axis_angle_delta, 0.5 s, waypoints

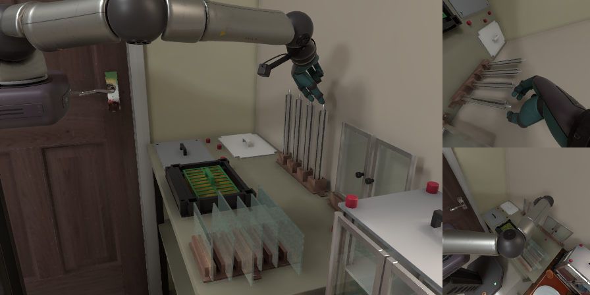R 773 -73 276, 58 -10 -81, 14 99 -2, 34, tips 15 22 125, 24 71 126, 6 71 125, -10 40 66, -22 39 59. Base. Camera 245 -941 506, 27 90 -35, 96 -29 -1

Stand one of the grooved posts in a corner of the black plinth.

position: 1.7 -0.6 -1.7; rotation: 0.08 -0.47 0.88 9.3; gripper: 3.4; thumb: 0.0 0.0 0.0; ring: 0.0 0.0 0.0; little: 0.0 0.0 0.0
